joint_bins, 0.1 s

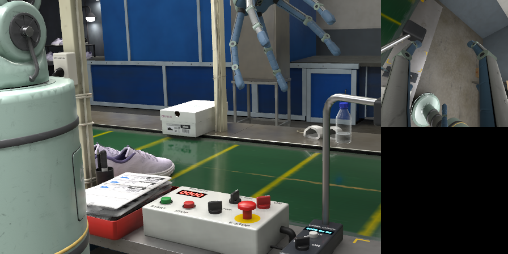R joints -45 11 17 20 -70 28 -143, 525 -17 1215, 19 -64 -74, -97 -23 -5, 182, tips 0 -100 192, 95 -31 192, 59 81 192, -59 81 192, -95 -31 192. Torso joints 312. Camera 156 -912 1300, 19 96 -21, 98 -21 -5

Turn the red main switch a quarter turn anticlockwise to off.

128 128 128 128 128 128 128 255 128 128 128 128 128 128 128 128 128 128 128 128 128 128 128 128
